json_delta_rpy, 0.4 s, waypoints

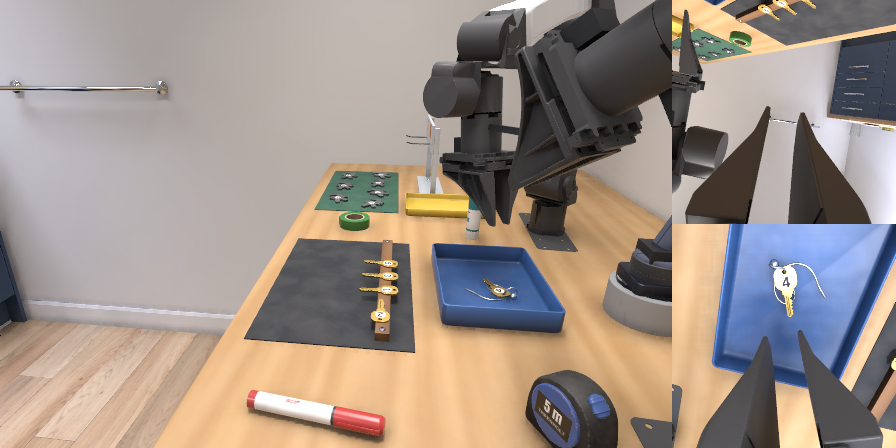R 196 -38 113, -8 14 -99, 87 50 0, 21. L 209 157 220, 56 -60 -57, 73 68 0, 21. Camera 304 579 328, 19 -91 -36, -98 -20 0

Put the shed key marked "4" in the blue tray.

{"right": {"position": {"x": -0.8, "y": -0.8, "z": 9.1}, "rotation": {"roll": -0.1, "pitch": 0.1, "yaw": 0.0}}}
